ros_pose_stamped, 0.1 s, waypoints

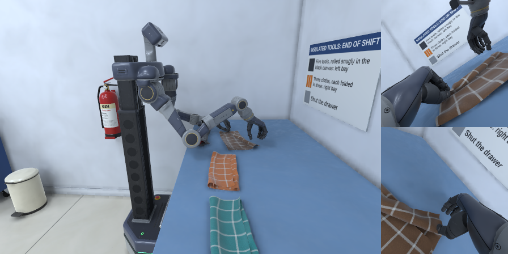R 613 -73 879, 1 5 -100, 93 37 3, 34, tips 15 23 124, 21 72 125, 4 73 125, -13 73 122, -27 75 110. L 478 129 856, 71 -8 -70, -70 1 -72, 0, tips 15 -39 125, 21 -51 126, 4 -50 126, -13 -47 122, -27 -49 109. Base. Camera 389 -1168 1282, -12 95 -30, 99 11 -4
right_pose: {position: {x: 0.6127, y: -0.0726, z: 0.8787}, orientation: {x: -0.562, y: -0.827, z: -0.024, w: 0.012}}
right_gripper: {position: 0.0342}
right_thumb: {thumb_x: 0.0151, thumb_y: 0.0232, thumb_z: 0.1242}
right_index: {index_x: 0.0212, index_y: 0.0722, index_z: 0.1252}
right_middle: {middle_x: 0.0037, middle_y: 0.0727, middle_z: 0.1253}
right_ring: {ring_x: -0.0127, ring_y: 0.0730, ring_z: 0.1217}
right_little: {little_x: -0.0274, little_y: 0.0749, little_z: 0.1095}
left_pose: {position: {x: 0.4776, y: 0.1288, z: 0.8560}, orientation: {x: -0.637, y: 0.665, z: -0.298, w: 0.251}}
left_gripper: {position: 0.0000}
left_thumb: {thumb_x: 0.0150, thumb_y: -0.0394, thumb_z: 0.1251}
left_index: {index_x: 0.0205, index_y: -0.0515, index_z: 0.1260}
left_middle: {middle_x: 0.0044, middle_y: -0.0497, middle_z: 0.1260}
left_ring: {ring_x: -0.0126, ring_y: -0.0472, ring_z: 0.1219}
left_little: {little_x: -0.0274, little_y: -0.0491, little_z: 0.1090}
base: {forward: 0.0000, left: 0.0000, turn_left: 0.000}

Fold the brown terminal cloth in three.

right_pose: {position: {x: 0.6135, y: -0.0645, z: 0.8676}, orientation: {x: -0.501, y: -0.865, z: -0.014, w: 0.011}}
right_gripper: {position: 0.0314}
right_thumb: {thumb_x: 0.0147, thumb_y: 0.0235, thumb_z: 0.1242}
right_index: {index_x: 0.0212, index_y: 0.0712, index_z: 0.1252}
right_middle: {middle_x: 0.0037, middle_y: 0.0710, middle_z: 0.1253}
right_ring: {ring_x: -0.0127, ring_y: 0.0728, ring_z: 0.1217}
right_little: {little_x: -0.0274, little_y: 0.0741, little_z: 0.1095}
left_pose: {position: {x: 0.4779, y: 0.1289, z: 0.8567}, orientation: {x: -0.638, y: 0.665, z: -0.298, w: 0.250}}
left_gripper: {position: 0.0009}
left_thumb: {thumb_x: 0.0165, thumb_y: -0.0561, thumb_z: 0.1196}
left_index: {index_x: 0.0205, index_y: -0.0432, index_z: 0.1231}
left_middle: {middle_x: 0.0043, middle_y: -0.0451, middle_z: 0.1235}
left_ring: {ring_x: -0.0126, ring_y: -0.0474, ring_z: 0.1219}
left_little: {little_x: -0.0271, little_y: -0.0500, little_z: 0.1087}
base: {forward: 0.0000, left: 0.0005, turn_left: 0.000}
